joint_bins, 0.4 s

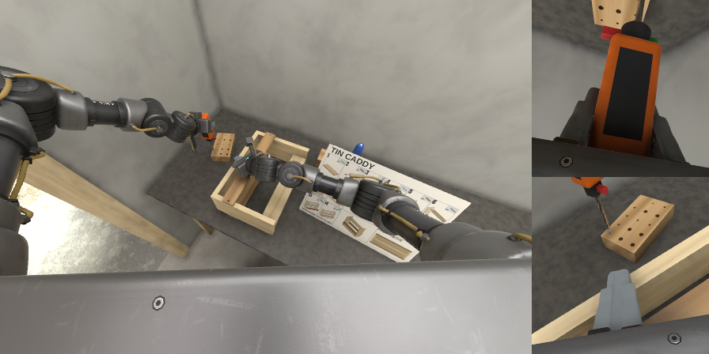R joints 42 10 -73 85 -8 -42 -126, 587 94 147, 63 54 -56, 64 -76 0, 0. L joints 89 29 -128 86 -13 -33 127, 723 220 211, 76 -14 -64, 17 98 0, 42. Torso joints 865. Base. Camera 117 -2 766, 53 -2 -85, -3 -100 0

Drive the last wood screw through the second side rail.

128 128 128 128 128 128 128 0 128 128 128 128 128 128 128 74 128 128 128 128
